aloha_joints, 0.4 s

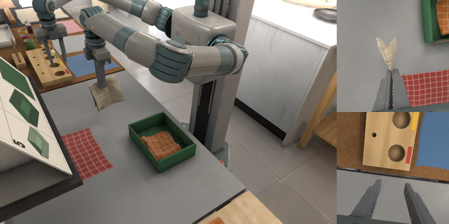R joints 115 49 -110 94 106 -89 -48, 626 -343 922, -1 0 -100, -100 1 1, 50. L joints 111 21 -91 100 110 -92 80, 552 33 976, 1 -1 -100, 0 100 -1, 3. Torso joints 548. Base. Camera 826 875 1549, -45 -63 -64, -83 55 4
[1.934, 0.363, -1.588, 1.750, 1.914, -1.609, 1.396, 0.03, 2.014, 0.857, -1.921, 1.636, 1.858, -1.546, -0.839, 0.39, 0.548, 0.000, 0.000, 0.000]

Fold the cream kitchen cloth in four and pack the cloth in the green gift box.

[1.973, 0.586, -1.580, 2.003, 1.933, -1.619, 1.427, 0.01, 2.012, 0.857, -1.921, 1.636, 1.856, -1.545, -0.839, 0.39, 0.549, 0.000, 0.000, 0.000]
